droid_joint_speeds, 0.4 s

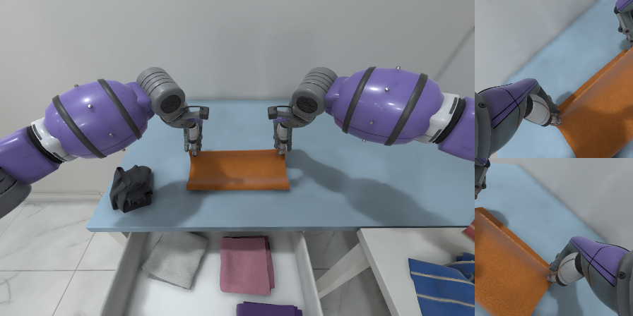R joints 110 37 -90 88 64 -67 48, 599 -125 881, -18 -3 -98, 97 14 -19, 0, tips 15 40 125, 22 51 126, 5 51 126, -13 47 122. L joints 97 35 -70 90 54 -77 44, 596 119 884, -18 2 -98, -97 13 18, 0, tips 16 -38 126, 21 -53 126, 8 -49 126, -12 -47 121. Torso joints 399. Base. Head 0 46. Camera 178 0 1280, 70 0 -72, 0 -100 0

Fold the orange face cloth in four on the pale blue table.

[-0.11, -0.19, 0.01, -0.43, 0.06, 0.13, -0.23, 1.00, 0.000, 0.000, 0.000, 0.000, 0.000, 0.000, 0.000, 0.000, 0.000, 0.000, 0.000, 0.000, -0.03, -0.18, -0.03, -0.43, 0.00, 0.14, -0.20, 1.00, 0.000, 0.000, 0.000, 0.000, 0.000, 0.000, 0.000, 0.000, 0.000, 0.000, 0.000, 0.000, 0.000, 0.000, 0.000, 0.000, 0.00, 0.00]
